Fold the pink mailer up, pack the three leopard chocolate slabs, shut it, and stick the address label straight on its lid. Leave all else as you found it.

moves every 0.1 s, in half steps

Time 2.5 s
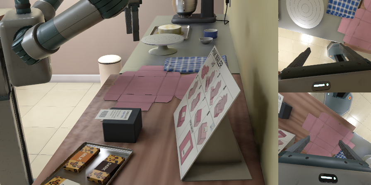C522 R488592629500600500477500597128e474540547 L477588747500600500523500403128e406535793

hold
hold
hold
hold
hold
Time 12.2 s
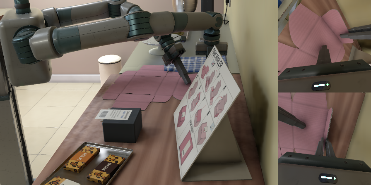C522 R570647627500600500598500479009e496571585 L547653642539577449540436434000e466577737

R499504520500500500500
R498502509500500500490
hold
hold
hold
L500490500
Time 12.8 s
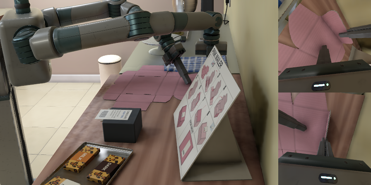C522 R570647628499600500597501478002e496571587 L548653642540577449540436434000e466577737

L493462505502502504500
L463454527493512512500
L427456552482522519500
L396470575474532525500
L384480586470536530500
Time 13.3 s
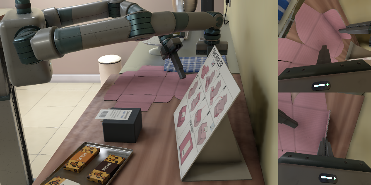C522 R570647628499600500598501478002e496571587 L540647648528577442540436435000e463579748

L380486588468538533500
L378488587468540533500e449590598
L377488586468540533500e452582582
L378492584466538532500e449578572
L380510572473530527500
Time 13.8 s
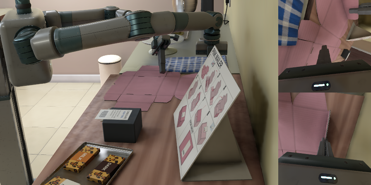C522 R570647629500600500598500478002e496571586 L517645665496565424538431438000e453595769

R497502500498500496500 L388532556479522519500
R496502499495500483500 L417544536488514511500
R493502499493500471500 L452546518
R487490500490500458500 L479542506
R483472499488500454500 L493540499
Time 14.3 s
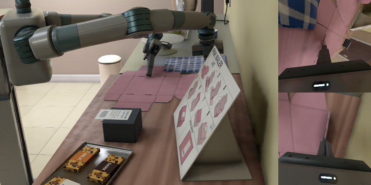C522 R570647629512599497597488478002e494566579 L503651672484557419538428442000e445604777

R473426501489498450500 L493538499
R461382507489498450500
R443354513490498456500 L494536501
R428344516491498464500e443386472
R411348521495498478500e442394479
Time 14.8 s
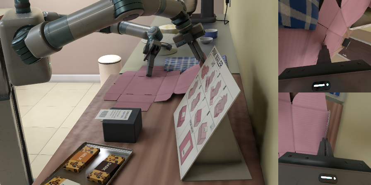C522 R564629630543590490588456480002e486545568 L503651672484555418537427443000e445606777

R396356524
R383368527
R375382527
R403418522
R440452513
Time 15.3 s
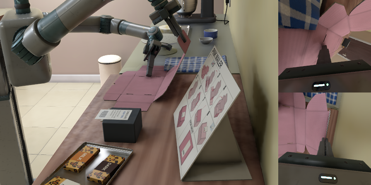C522 R540601635549586489584450481002e475528565 L503651672484555418537426444000e445607777

hold
R494492501
hold
hold
hold
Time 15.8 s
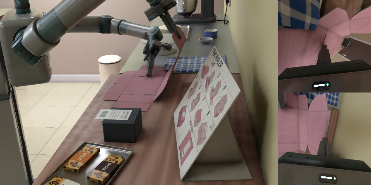C522 R537599636548587489585451481002e474527565 L503651672484554418538426444000e445607777

hold
R503496503 L496536502
R505496507498496499500 L496536505 B499500498
R507498513 L498536512509498502500 B497501495
R511498519500494497500 L500536516 B496501493
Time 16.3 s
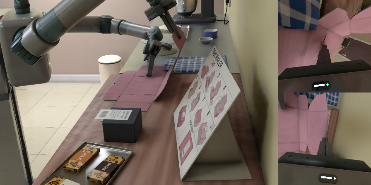C522 R537598636548587489585451481002e473527565 L503651672483555418537426444000e445607777

R513498526 L501536521509496502500 B495501491
R516498531498494499500 L501536524509496502500 B494501489
R521498535500492500500e512502536 L503536528510494503500e494498508 B493501487
R521498540500490500500 L505536532507494503500e492498509 B493501485
R525498546498490499500 L505536535507492503500e490500512 B492502484
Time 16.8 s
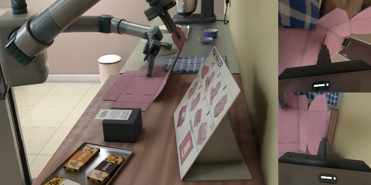C522 R537598635548587489585451480002e468527566 L503651672483555418537427443000e445606776

R528498551498488499500 L507536539507492503500 B490502482
R530498555498488499500 L509536543507492503500 B489502481
R531498561498486499500 L508536545507490503500 B489502480
R534498563498486499500 L508536548507490503500 B489503479
R536498567498484499500 L508536550507490503500 B488503477
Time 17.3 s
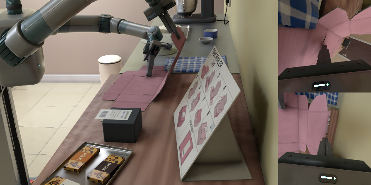C522 R536598635548587489584451479002e461529569 L503651672484555418537427443000e444605775

R537498571498484499500 L510536552507490503500 B488503476
R538498574498484499500 L510536554507490503500 B487503476
R539498575497484497500 L510536554506488505500 B487503476
R540498578497482497500 L510536557506488505500 B487503475
R538498580497482497500 L510536557506488505500e482504522 B487503475
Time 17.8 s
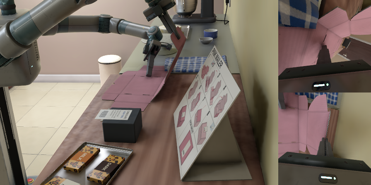C522 R536598634548587489584450479002e453533573 L503651672484555418537427443000e444605774

R541498580497482500500 L510536557506488505500 B486503475
R541498580497482500500e523524586 L510536557506488505500 B486503475
R540498578497482500500 L509536556506490505500 B487503475
R538498577497484497500 L507536555506490505500 B488503476
R538498574497484497500 L508536553506490505500 B488503477
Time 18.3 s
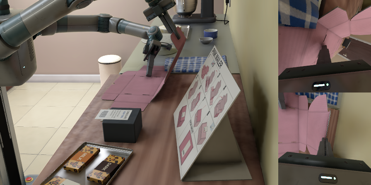C522 R536598634548587489584451479002e444537580 L503651672484555418537427443000e443604773

R536498573497484497500 L507536552506490505500 B488503478
R535498572496484499500 L507536549506490505500 B488503479
R533498568496484499500 L505536548506490505500 B489502480
R531498564497486500500 L505536545506492505500 B490502481
R527498558497486500500 L503536541506492505500 B491502483
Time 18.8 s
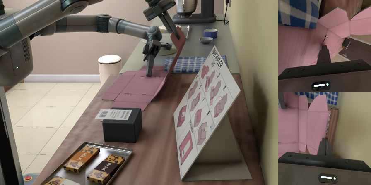C522 R536598634548587489584451479002e437543588 L503651672484555418537426443000e442604773

R527498553498488499500 L501536537508494506500 B491502484
R524498550497488497500 L501536534509494505500e492500509 B492502486
R519500544498488499500 L499536530509496505500e496500505 B493502488
R517500537 L496536527507496503500e495504506 B495501490
R515500533500490500500 L494536523e499506502 B496501491
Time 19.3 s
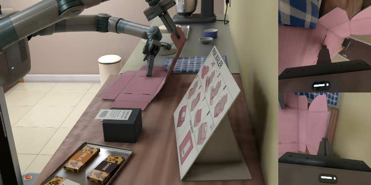C522 R536598635548587488584450480002e432547597 L503651672485555418537426443000e442603772

R511500524 L493536518506498505500 B497501493
R508500519498492499500 L491536514 B497501496
R504500514 L492536509 B498500498
hold
hold
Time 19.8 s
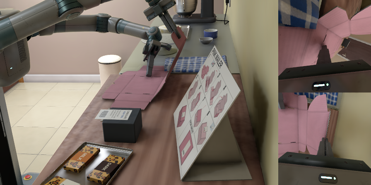C522 R537598636549586488584449480002e430550601 L503651672485554417537426444000e441604772

hold
hold
hold
R498498499500500500500 L500500500500500500500
R489494501 L500508500502500501500
R469486506502498504500 L499526502507502503500
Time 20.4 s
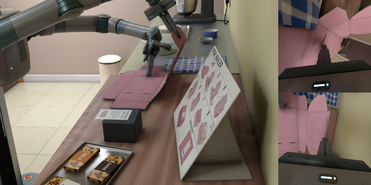C522 R537598636549586488584449480002e430549601 L503651672485553417537425446000e441604773

R433474513502496507500 L499538502512502504500
R392466518504496511500 L499540502
R359468528504496511500
R337480533501496511500 L497538503510500503500
R326498537
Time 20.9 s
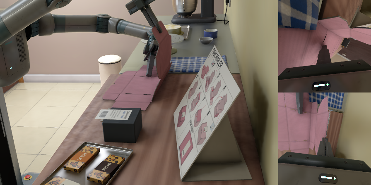C522 R514592641546588490586453479002e425536589 L503651672483554418538426444000e442604771

R321522537e454434439
R323546534497496503500e457442455
R331568533495496496500
R345586529495496491500
R362600525493498487500
